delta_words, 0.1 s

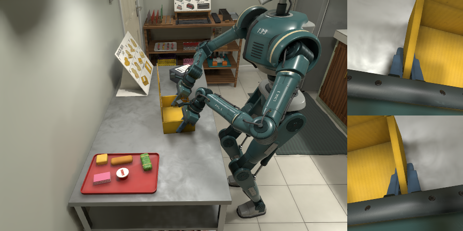R -25 707 1103, -55 83 -5, -11 -1 99, 9. L -1 711 880, -55 84 -6, -11 0 99, 9. Base. Camera 1533, -2 58 81, 100 4 0

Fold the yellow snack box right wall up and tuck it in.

R down 21 near 2 cw 1 tipright 1 close 2 L down 16 away 1 tipleft 1 close 2 B500500500
